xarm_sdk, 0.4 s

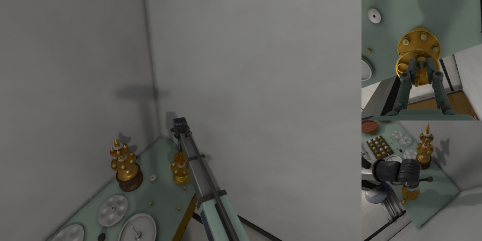R 529 530 266, 0 0 -100, 93 -37 0, 19. Base. Camera 31 216 909, 71 43 -56, 52 -85 0
arm.set_servo_cartesian([528.7, 529.7, 266.5, -179.8, 0.0, 68.2])
arm.set_gripper_position(170)
base.move(0.0, 0.0, 0.0)

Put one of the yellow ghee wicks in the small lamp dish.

arm.set_servo_cartesian([528.6, 529.7, 253.2, -179.8, 0.0, 68.2])
arm.set_gripper_position(138)
